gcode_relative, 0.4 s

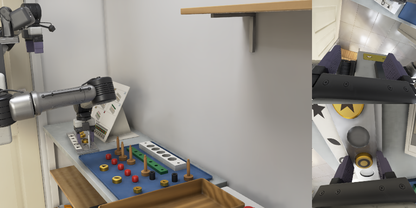R 468 15 32, 0 0 -100, 96 -27 0, 52. L 309 140 468, 0 0 -100, 0 -100 0, 94. Base. Camera -292 -1592 596, 58 78 -22, 80 -60 -3

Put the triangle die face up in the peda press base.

T1 G91 G1 X-1.9 Y-7.4 Z11.5
